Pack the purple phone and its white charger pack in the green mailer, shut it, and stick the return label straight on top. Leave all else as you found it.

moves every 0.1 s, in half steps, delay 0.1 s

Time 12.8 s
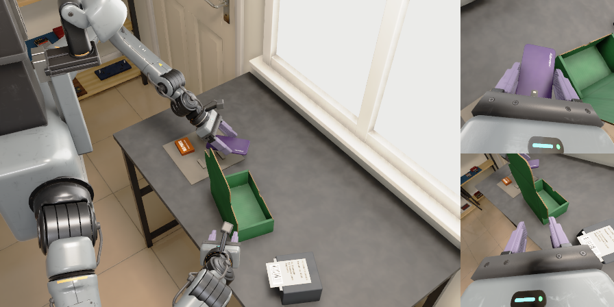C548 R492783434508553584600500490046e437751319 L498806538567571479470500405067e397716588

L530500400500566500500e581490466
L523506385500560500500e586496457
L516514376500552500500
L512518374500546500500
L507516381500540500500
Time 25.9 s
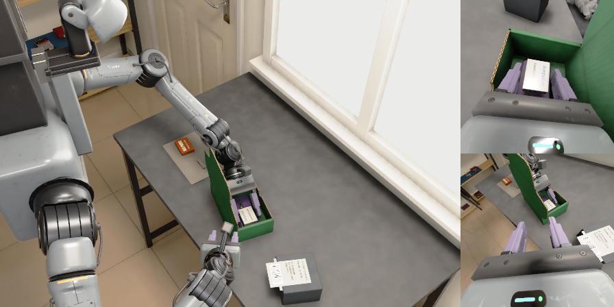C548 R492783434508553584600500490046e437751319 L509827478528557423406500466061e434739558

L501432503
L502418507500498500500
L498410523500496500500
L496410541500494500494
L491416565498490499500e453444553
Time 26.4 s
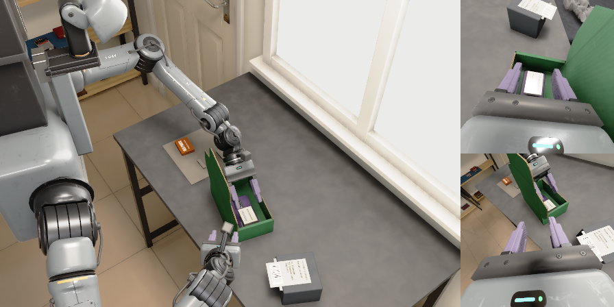C548 R492783433508553584600500490046e437751319 L509808480529557423407500464061e431728566

L488426585498486499485
L485434594498484499500
L478438594498484499500
L461446588496482499500
L441456580496480499500
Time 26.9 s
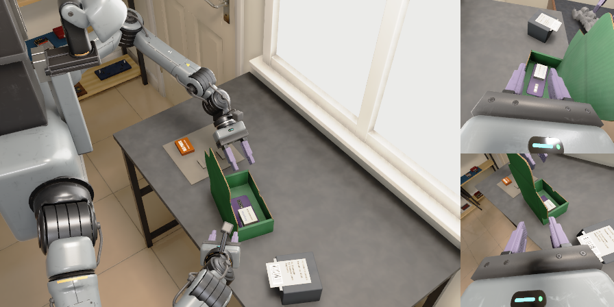C548 R492783434508553584600500490046e437751319 L505788502540556427412500452046e413716581

L417476563498480499500
R499502502 L402496547498480499500
R502508513 L393512529498482499500
R502516529 L393520518498484499500
R506524543 L405526510498486499500
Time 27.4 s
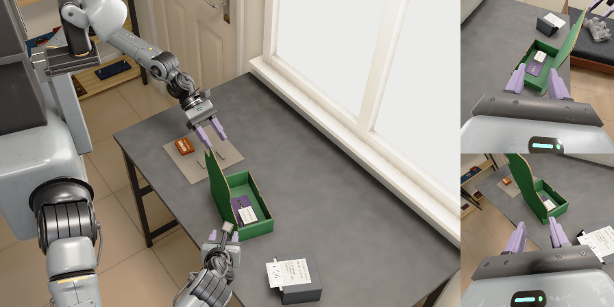C548 R492784435508553584600500490046e438751320 L482783518554554435423500436046e381715591

R507528550 L425530500498488499500
R505526544 L466528488498492499500
R504520531 L505524481e525506501
R505510517 L515514482e531500503
hold
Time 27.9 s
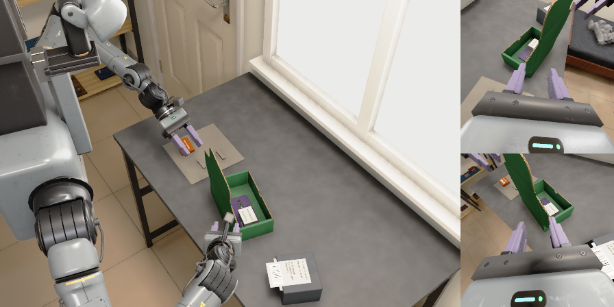C548 R493790446508553584600500490046e443761328 L468790517560553440429500429046e367717592

hold
hold
R501502504 L503502499
R502504507 L508504496
R500506511 L509506493
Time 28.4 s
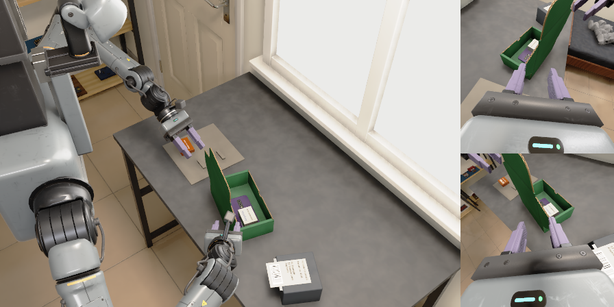C548 R493791447508553584600500490046e443762329 L469791516560553440429500429046e369717592

R500506513 L507508492
R500506513 L507508494
R500506511 L507508494
R509506512 L512508496
R517506513 L520508499
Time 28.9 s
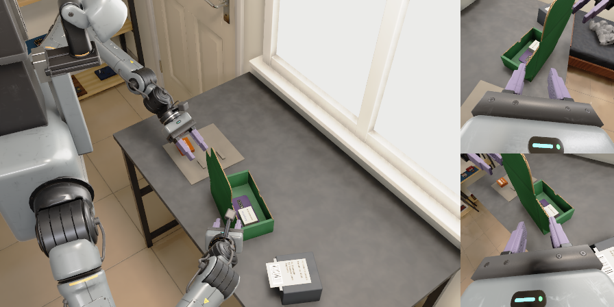C548 R494792450509553584599499490046e444764331 L471792515561553440430501429047e372718592

R520506514 L525508501
R520508514 L525510501
R520508516 L523510500
R520510516 L524512498
R517510517 L525512496
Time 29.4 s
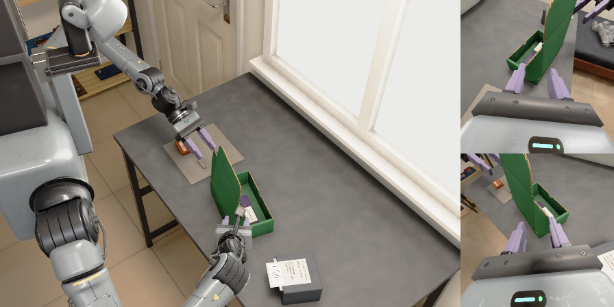C548 R501793453509553584599499489046e449766336 L478793517561553441430501429047e378718591

R516508521 L524510492
R513508524 L523510489
R512508526 L524510486
R510508525 L523510485
R508508524 L519508483
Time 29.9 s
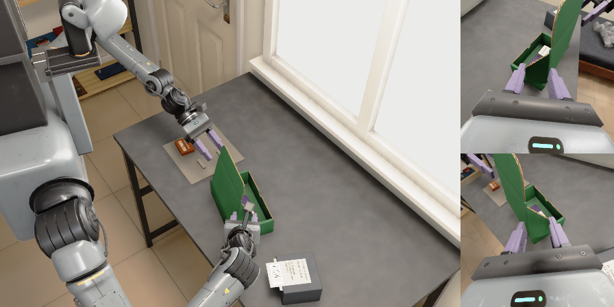C548 R506795458509553584599499490046e453769342 L485795517561553440430501429047e386720590

R500504523 L514506480
R494502521 L509504476
R491502520 L505502474e524500494
R491502520e499512519 L505502476e521498495
R491504520 L506502477
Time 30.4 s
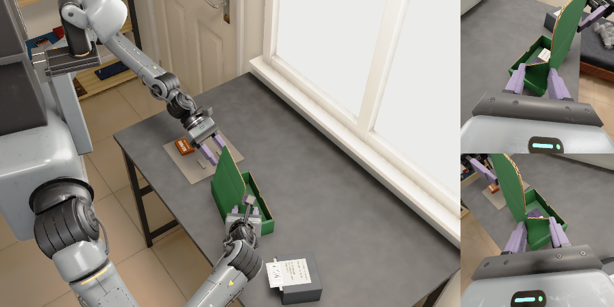C548 R506795464509553584600500490046e456771347 L489796512560553440429500429047e392720589

R491504520499500502500 L505504481
R498506516497500508500 L507506486497502508500
R509506512494500515500 L513508494494502515500
R516508508492500523500 L517510500492500523500
R520512509490500526500 L519512505490500526500
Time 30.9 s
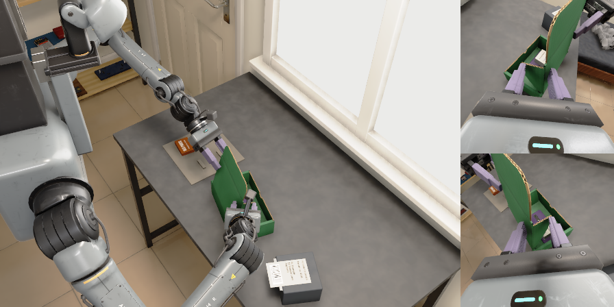C548 R506796468505555583599505490046e458772352 L491796509557555439429495430046e397720588

R520514509490500526500 L521514506490500528500
R521516508490500526500 L519514505490500528500
R519516507490500528500 L519516505490502526500
R517518506490500528500e540478536 L518516504490502526500
R515518506490500526500e543470528 L515518506492500529500
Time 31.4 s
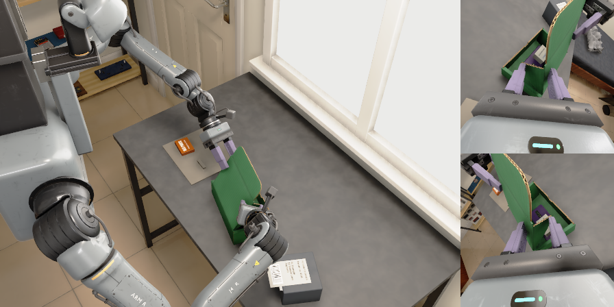C548 R511800470490562578595529489047e469769362 L497800510542561433433471431046e406720584

R515518506490500526500e543466528 L515520506492500529500
R515520506490500528500e540466532 L514520503490500526500
R513520505490500528500e539464533 L514522503490500526500
R511522504490500526500e536464536 L511522504490500526500
R509520503491500524500e530468539 L509522503491500524500
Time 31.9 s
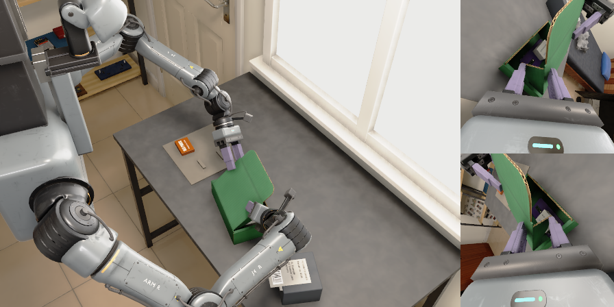C548 R515805471473564572584552486046e481760371 L501805512525564427444448435047e417722579

R506512502493502514500e519480524 L506514502496500516500
R502504501
R500502500500500500500 L499502497500500500500
hold
hold
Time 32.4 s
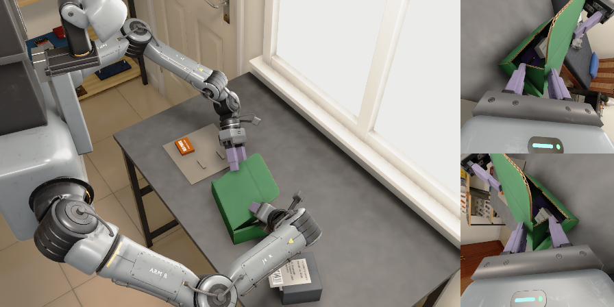C548 R517808472466563569578561482046e485755376 L502808512518563425451439437046e422723575

hold
Re506486489
Re513468481
Re516462480
Re517460483
